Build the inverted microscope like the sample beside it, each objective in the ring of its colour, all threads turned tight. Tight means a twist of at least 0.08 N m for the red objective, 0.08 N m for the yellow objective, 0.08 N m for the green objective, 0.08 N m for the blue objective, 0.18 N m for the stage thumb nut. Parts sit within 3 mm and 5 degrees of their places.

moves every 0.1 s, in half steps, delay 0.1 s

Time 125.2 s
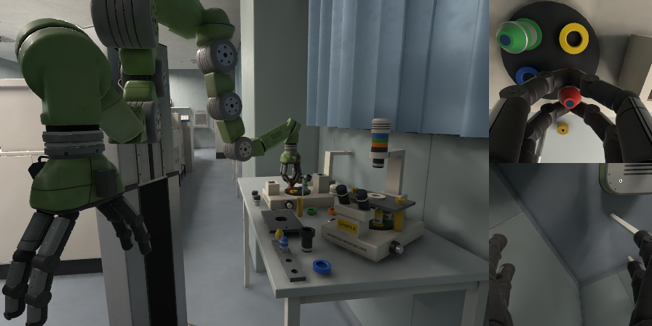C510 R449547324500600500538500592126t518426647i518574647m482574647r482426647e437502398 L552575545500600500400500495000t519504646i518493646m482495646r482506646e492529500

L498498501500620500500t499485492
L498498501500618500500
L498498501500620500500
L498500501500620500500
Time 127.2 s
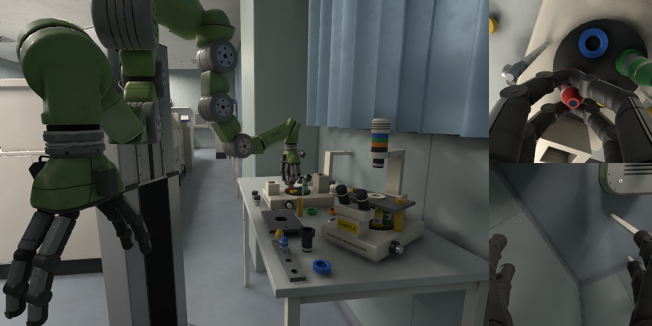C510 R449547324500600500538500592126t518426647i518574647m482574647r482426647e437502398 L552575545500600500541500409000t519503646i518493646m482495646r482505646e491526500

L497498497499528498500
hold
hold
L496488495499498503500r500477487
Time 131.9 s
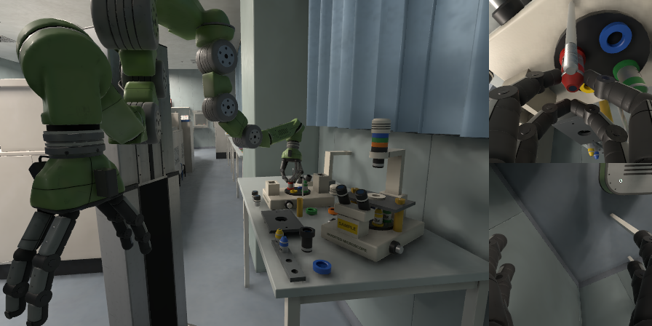C510 R449547324500600500538500592126t518426647i518574647m482574647r482426647e437502398 L550572541485595471589500454018t519519645i518485646m482496646r482505646e501518510

L494498500499536498500
L494498500499536498500
L496498499500534500500
L496498499500532500500
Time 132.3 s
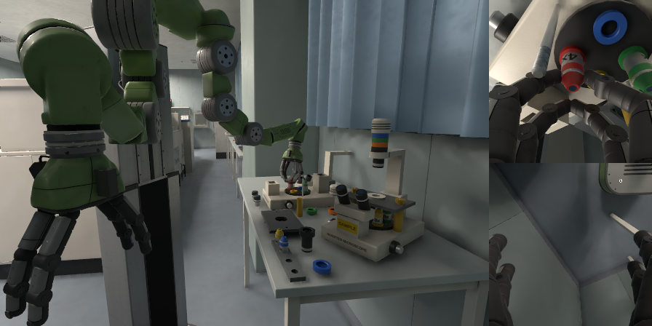C510 R449547324500600500538500592126t518426647i518574647m482574647r482426647e437502398 L550572542479595475576500436018t519519645i518485646m482496646r482505646e503516509

L496498499500520500500
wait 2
Lt499478490i500534481m500534476r500466477
Lt500492497i500513495m500513494r500487494
L497496499t500501500i500500501m500499500r500501500
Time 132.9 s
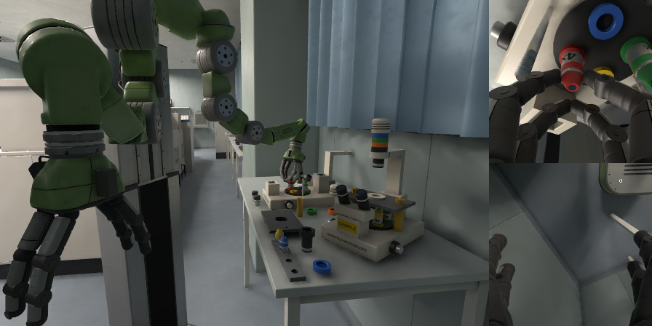C510 R449547324500600500538500592126t518426647i518574647m482574647r482426647e437502398 L549572542475594478567500425018t519519645i518485646m482496646r482505646e503514509

Lt500501500i500499500e499494498
Lt500501500i500499500m500499500r500501500
L498496501t500502500i500499499m500499499r500501499
L498480501t500505500i500496499m500494499r500506499
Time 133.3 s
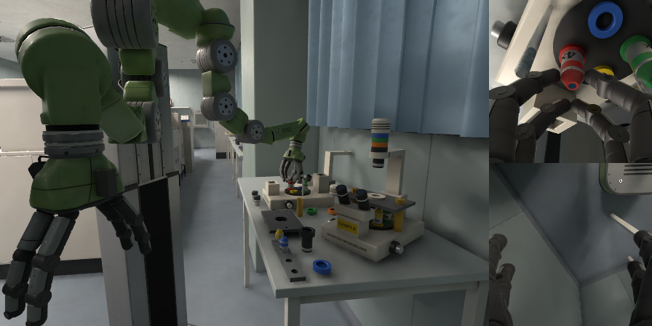C510 R449547324500600500538500593126t518426647i518574647m482574647r482426647e437502398 L549572542475594478566500425023t520521645i518482647m482494647r482508647e503514509

L499458498t499507501i500495500m500489500r500511500
L500442494t499505501i500496500m500485500r500513500
L500440487t499501501
L499460490t500498500
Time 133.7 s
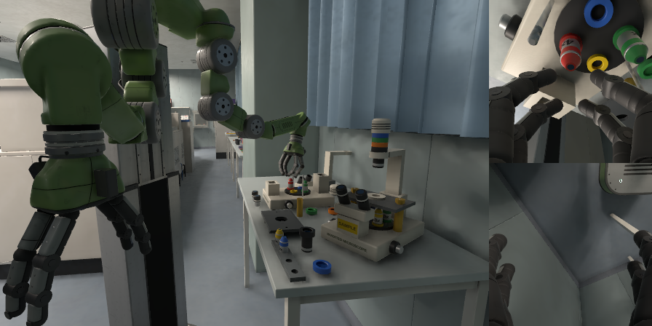C510 R449547324500600500538500592126t518426647i518574647m482574647r482426647e437502398 L550563541476595478566500425034t519528646i518478646m482482646r482519646e503509509

L497484497500502500500t500497500
L498498501t500496500
L498500501500500500500
hold
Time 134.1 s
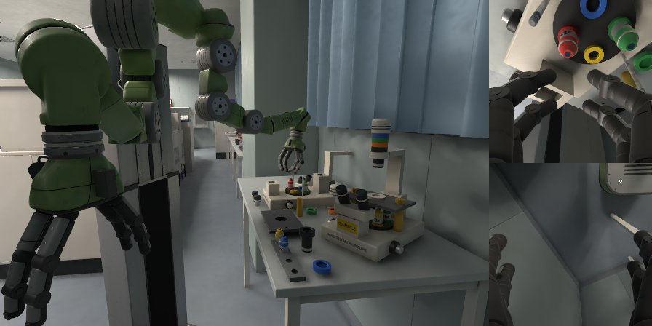C510 R449547324500600500538500592126t518426647i518574647m482574647r482426647e437502398 L550560540476595479566500425030t519524646i518477646m482478646r482522646e503504508

L499496492500498500500t500498500i500502500m500502500r500498500
L507478451504492499500t500496500i500504500m500504500r500496500
L511464406506484498500t500496500
L512466376510476499500t500496500i500504500m500504500r500497500
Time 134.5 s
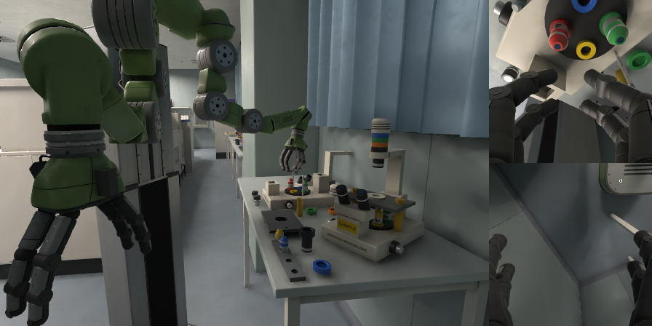C510 R449547324500600500538500592126t518426647i518574647m482574647r482426647e437502398 L551557534477595480569501427024t519520646i518480646m482480646r482520646e502503506

L511478366511472501500t500493498i500510497m500511497r500490497
Re500502500 L506492363511466501500t500499500i500501500m500501500r500499500e458500449
L500502365512462498500t500493498i500510497m500510497r500490497e453510454
L492510366512458498500t500502502i500497502m500496502r500503502e450518462
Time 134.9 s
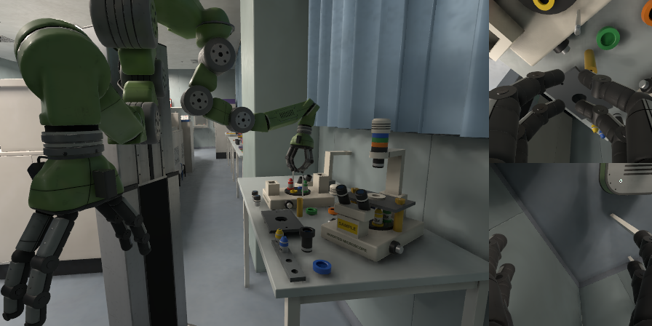C510 R449547324500600500538500592126t518426647i518574647m482574647r482426647e437502398 L553554510480597483581506441013t519515645i518486645m482487645r482514645e494502494

Re500502500 L483516366512456498500t500502501e450524470
L478518368512454498500
L473522368511452496500
L467524368511452494500
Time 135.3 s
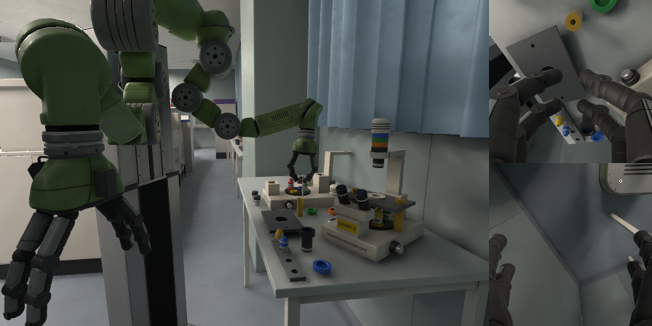C510 R449547324500600500538500592126t518426647i518574647m482574647r482426647e437503398 L550557479487599489596510474017t519517646i518484647m482483647r482516647e483507487

Re500498500 L462528371511452494500r500501500e472536497
L457530375509454495500
L449530378507456496500
L444532380506460494500
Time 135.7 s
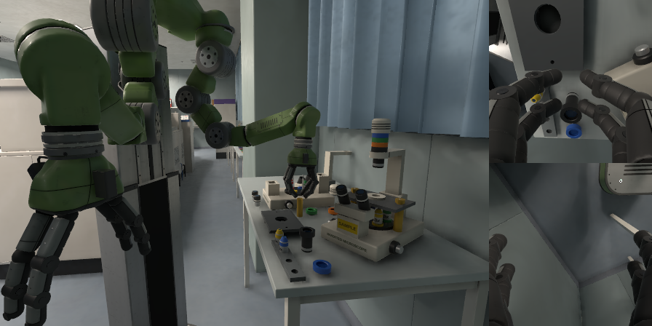C510 R449548324500600500538500592126t518426647i518574647m482574647r482426647e437503398 L542563452494600495600506507017t519517646i518483647m482483647r482517647e477515486

L440536383504464494500
L438544390503468495500
L443550403503474497500
L459550433501482497500
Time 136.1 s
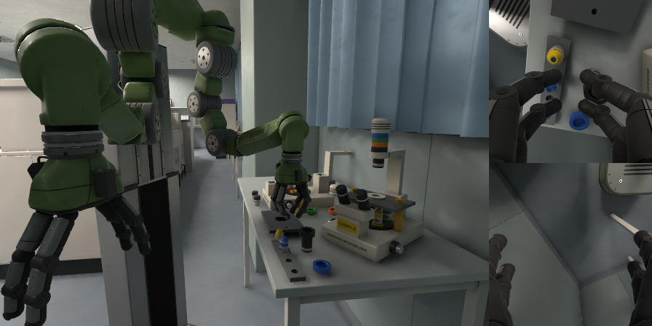C510 R449547324500600500538500592126t518426647i518574647m482574647r482426647e437503398 L532570431499600499595502530017t519517646i518483647m482483647r482517647e478522484

L475542464499488498500
L489526487
hold
hold
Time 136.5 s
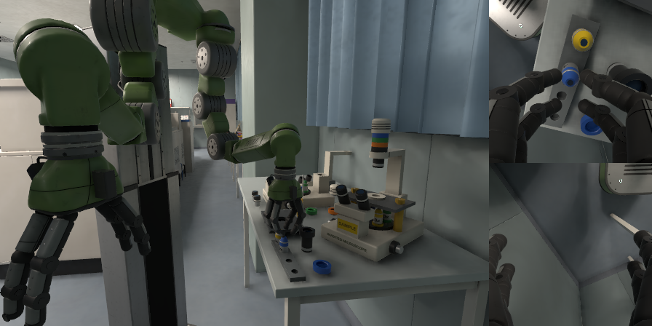C510 R449548324500600500538500592126t518426647i518574647m482574647r482426647e437503398 L526579421500600500592500539017t519517646i518483647m482483647r482517647e479525481

hold
hold
hold
L499500503
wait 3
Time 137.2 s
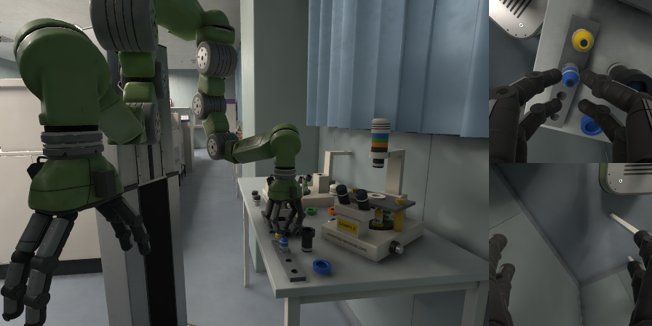C510 R449548324500600500538500592126t518426647i518574647m482574647r482426647e437503398 L526579421500600500592500539017t519517646i518483647m482483647r482517647e479525482

L499520503e497490503
L499540503498500501500
L499548503
L499542503
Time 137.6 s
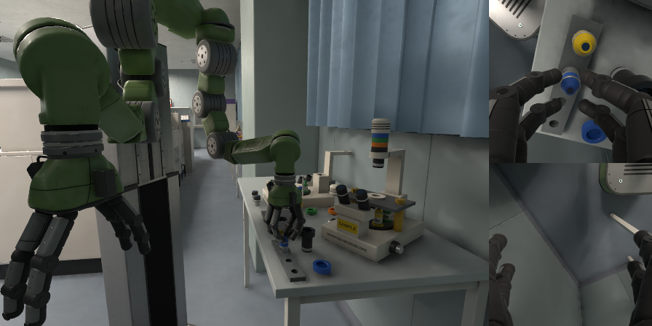C510 R449548324500600500538500593126t518426647i518574647m482574647r482426647e437502398 L526584421500600499592501538017t519517646i518483647m482483647r482517647e479524482

L499524503
hold
hold
hold
Lt500495500i500505500m500506500r500495500
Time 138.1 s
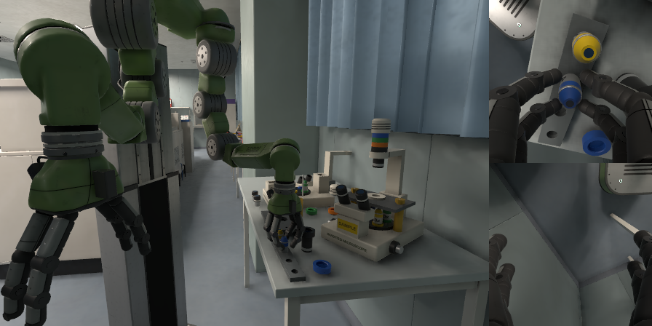C510 R449548324500600500538500593126t518426647i518574647m482574647r482426647e437502398 L526589422500600499592501539017t519517646i518483647m482483647r482517647e478525483

hold
Lt500495500i500506500m500506500r500495500
Lt500495500i500506500m500506500r500495500
Lt500495500i500506500m500506500r500495500
